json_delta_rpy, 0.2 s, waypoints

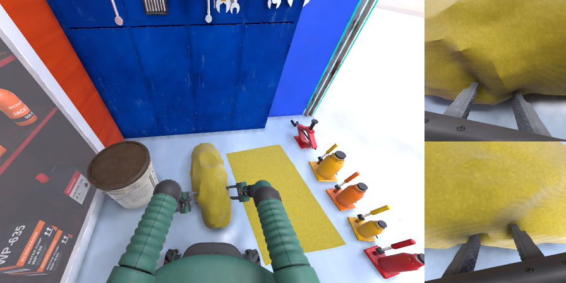R 602 -111 77, 30 61 -73, 85 17 49, 54. L 563 108 74, 52 -45 -73, -85 -18 -50, 59. Base. Head 0 47. Camera 112 0 1097, 68 0 -73, 0 -100 0

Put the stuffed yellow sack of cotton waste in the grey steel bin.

{"right": {"position": {"x": -0.4, "y": 18.7, "z": -2.1}, "rotation": {"roll": 2.0, "pitch": 0.4, "yaw": 0.4}, "grip": 0.36}, "left": {"position": {"x": 2.7, "y": -15.1, "z": 0.9}, "rotation": {"roll": -1.3, "pitch": -0.2, "yaw": -1.4}, "grip": 0.41}, "base": {"forward": 0.5, "left": 0.0, "turn_left": 0.0}}
